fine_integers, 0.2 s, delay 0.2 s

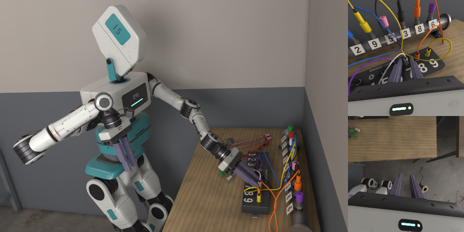R 335 -361 1049, 25 0 -97, 0 -100 0, 27. L 731 -62 856, 80 -6 -59, -8 -100 0, 27. Base. Camera 1005 -1170 1659, -46 80 -39, 89 45 -11
33546,-36071,104863,-31167,10,-3880,2657,73089,-6196,85572,27694,-1057,14030,2720,0,0,0

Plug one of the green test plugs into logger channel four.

33548,-36072,104855,-31167,10,-3882,2658,70262,-5967,87140,27835,-953,13817,2720,7,10,1
